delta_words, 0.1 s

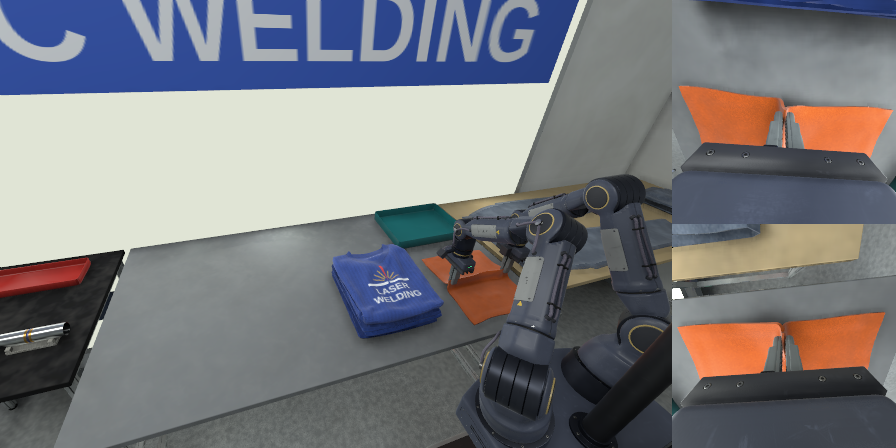R 676 768 910, 1 100 -2, 29 -2 -96, 5. L 451 769 840, 1 100 -2, -30 2 96, 4. Base. Camera 1614, 2 54 84, 100 -3 0

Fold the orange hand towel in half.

R right 1 up 26 near 17 tipnear 1 ccw 1 close 1 L right 1 up 26 near 19 tipnear 1 ccw 1 close 4 B500500500
